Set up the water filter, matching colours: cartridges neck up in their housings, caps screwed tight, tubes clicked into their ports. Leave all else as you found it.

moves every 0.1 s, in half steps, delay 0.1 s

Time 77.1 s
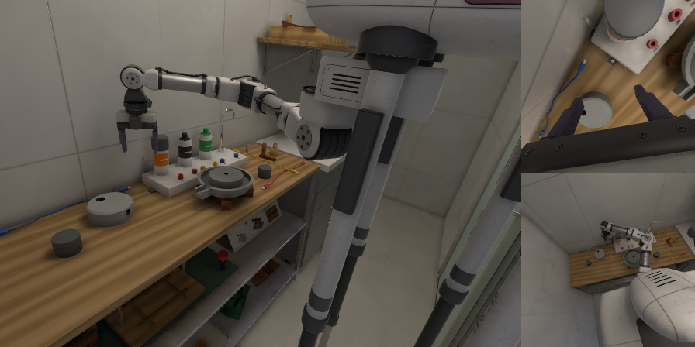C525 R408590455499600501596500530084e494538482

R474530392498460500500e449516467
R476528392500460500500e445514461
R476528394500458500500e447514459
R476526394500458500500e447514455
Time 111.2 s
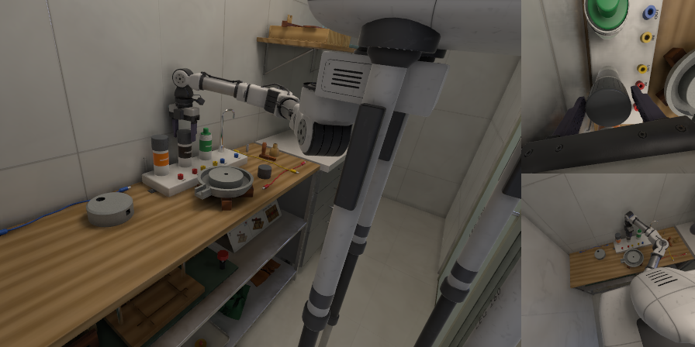C525 R432592512500600500592500461072e520543494

R514448502500492500511e512470502
R542442503500478500500e538466507
R572450509500462500500
R600468510500448498500
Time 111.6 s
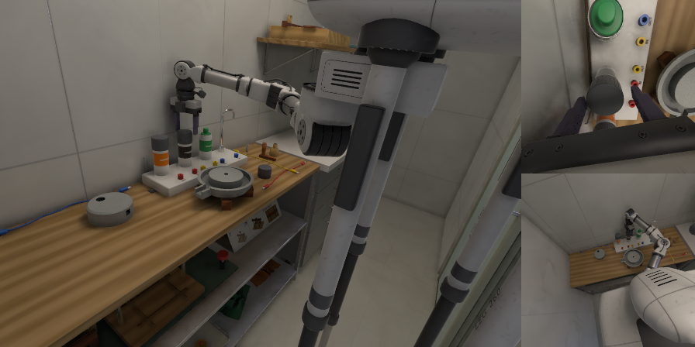C525 R435584513499600500594501467074e523539494

R608492514500442498500
R608516514500442498500
R604532512498444498500e604522498
R604540512498444500500
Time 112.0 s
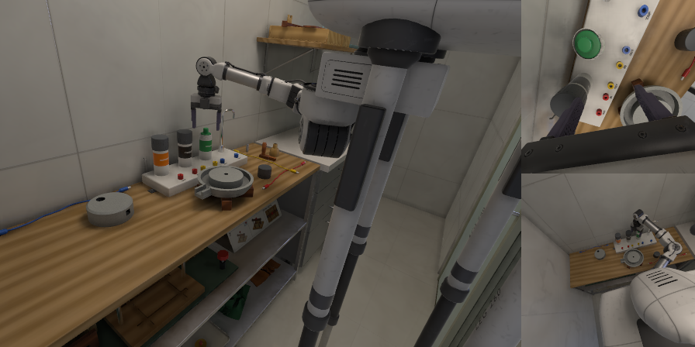C525 R455581515500600501600500504083e543540496

R602542512500444500500
R602544512500444500500e594524482
R600544512500446498500
R602544512500446498500
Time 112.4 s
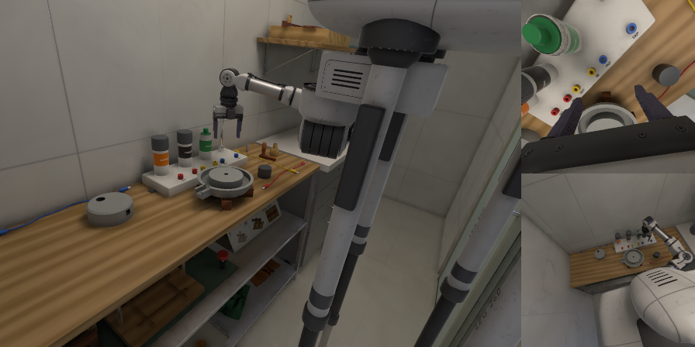C525 R476589518500600501591500542083e563545494

R600544512498446500500
R602544512498444500500
R602544512500444500500e581518459
R602544512500444500500
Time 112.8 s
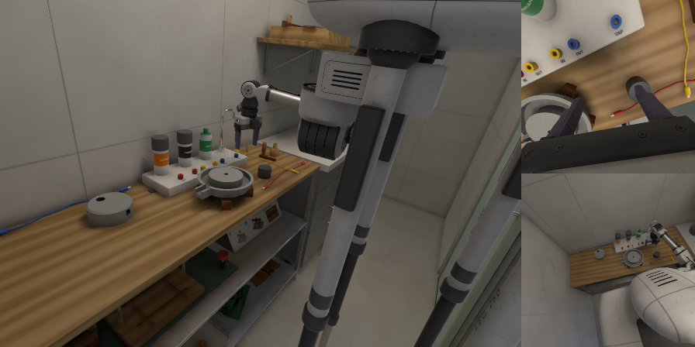C525 R499600521500600500565500576083e585552485

R592540512500450498500
R576534511500458498500
R552522507500472498500
R526510502500486500500
